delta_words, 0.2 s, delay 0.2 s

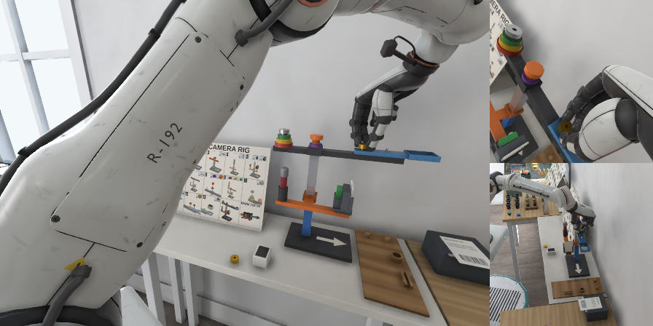R 329 127 579, -3 100 1, -15 -1 99, 12, tips 18 49 176, 29 87 178, 6 77 177, -14 59 88, -31 57 79. Camera 481, 0 31 95, 100 -1 0

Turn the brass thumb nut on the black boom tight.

R left 1 tipaway 0 close 1t513499500i498504499m495501500r500500500l501500500
